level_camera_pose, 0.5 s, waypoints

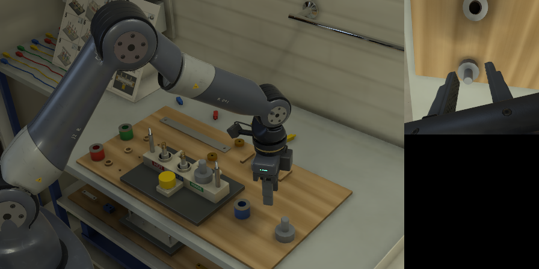R 85 892 1040, 1 100 1, 30 -1 95, 38. Base. Camera 1768, -4 57 82, 100 7 0
R521723510501600501530499595038 B500500500

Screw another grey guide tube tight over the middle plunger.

R528729503501600501499499600038
